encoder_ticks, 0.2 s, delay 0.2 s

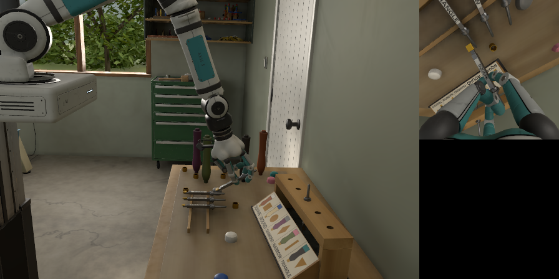R joints -19 53 106 6 2 7, 598 190 986, 31 11 -94, 94 10 32, 54, tips 0 28 100, 10 -2 148, 23 31 146, -23 31 146, -11 -3 149. Torso joints 938. Base. Camera 494 -889 1418, 1 96 -27, 100 -1 3
1829,2647,3257,2112,2069,2128,54,0,28,100,10,-2,148,23,31,146,-23,31,146,-11,-3,149,938,0,0,2048

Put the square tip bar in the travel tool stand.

1813,2644,3282,2125,1710,2072,54,0,28,100,-3,0,141,23,32,147,-23,32,147,1,-3,143,938,0,0,2048
